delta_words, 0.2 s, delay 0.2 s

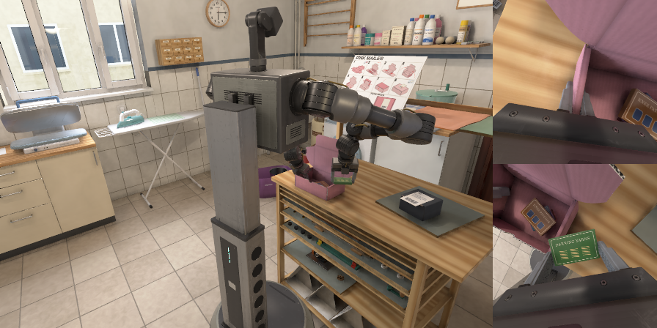R 422 639 1233, 6 95 30, 98 0 -21, 82. L 295 736 1466, 42 85 32, 60 0 -80, 9. Base. Camera 1609, -2 40 92, 100 6 0

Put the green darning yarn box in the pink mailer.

R left 58 down 10 away 78 ccw 9 close 10 L down 1 tipaway 0 close 9 B500500500
